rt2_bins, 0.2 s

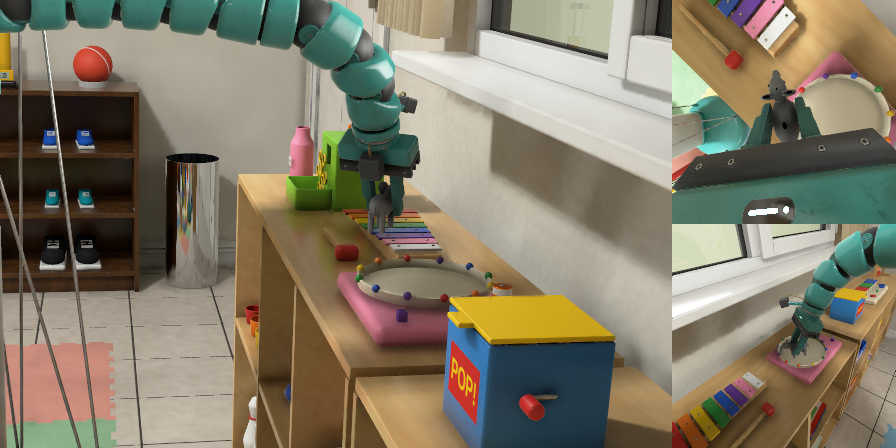R 667 236 137, -9 42 -90, 98 20 0, 31. Camera 1507 -1204 523, -53 82 -24, 83 55 4

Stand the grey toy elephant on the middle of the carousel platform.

0 144 122 128 127 128 101 254
